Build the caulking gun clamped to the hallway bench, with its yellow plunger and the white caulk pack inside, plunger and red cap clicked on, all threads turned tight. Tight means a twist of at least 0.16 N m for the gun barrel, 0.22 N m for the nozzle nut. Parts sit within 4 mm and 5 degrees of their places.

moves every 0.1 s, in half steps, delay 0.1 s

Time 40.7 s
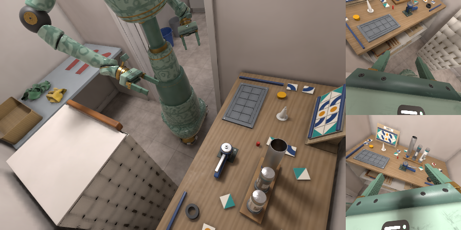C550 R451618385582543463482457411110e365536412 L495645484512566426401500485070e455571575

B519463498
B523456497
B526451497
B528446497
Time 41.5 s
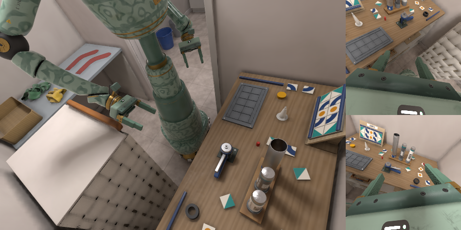C550 R449619340582543462481458412110e364536370 L495645438510566426401500486070e457571531

B530441497
B529443497
B527447497
B525452497
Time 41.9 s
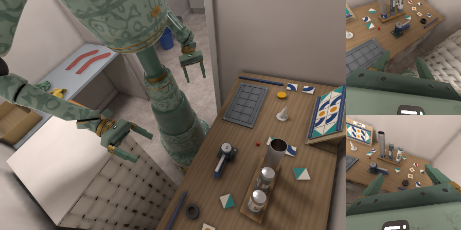C550 R448619312582543461480458412110e363536342 L495645409510566426401500487070e457571503

B522457497
B519465498
B515473499
B510481499
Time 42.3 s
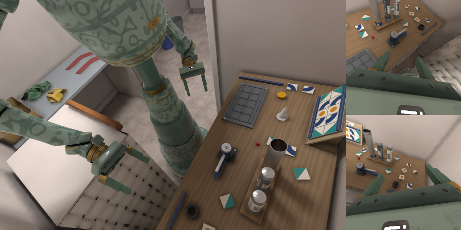C550 R447619291581543461479458412110e362536322 L494645388509567426401500488070e457571482

B505489499
hold
hold
hold
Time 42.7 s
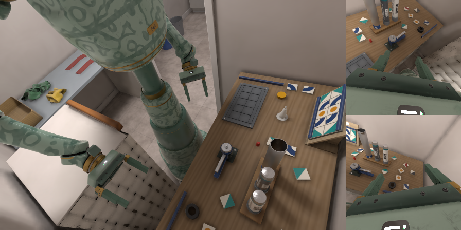C550 R446619285581543460479458412110e361536316 L494645382509566426401500488070e457571476

hold
hold
hold
L500500500
